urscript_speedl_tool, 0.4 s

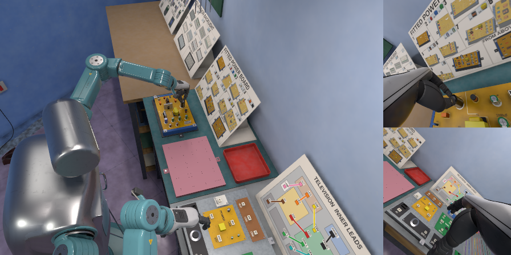R 4 796 295, 0 100 0, 96 0 28, 96, tips 15 -12 123, 21 106 124, 4 106 125. L -12 984 1017, 3 100 2, -69 4 -72, 0, tips 15 -37 124, 16 -57 125, 6 -44 75. Base. Camera 1916, 3 76 65, 100 -3 0

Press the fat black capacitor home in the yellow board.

speedl(in_tool([0.000, 0.000, 0.000, 0.00, 0.00, 0.00]), a=5) # right
rq_move(0) # right
set_thumb([0.000, 0.000, 0.000]) # right
set_index([0.000, 0.000, 0.000]) # right
set_middle([0.000, 0.000, 0.000]) # right
speedl(in_tool([-0.046, 0.007, -0.112, -0.02, 0.00, 0.21]), a=5) # left
rq_move(253) # left
set_thumb([-0.004, -0.002, -0.003]) # left
set_index([-0.001, -0.003, 0.000]) # left
set_middle([0.000, 0.000, 0.000]) # left
set_base([0.000, 0.000, 0.000])
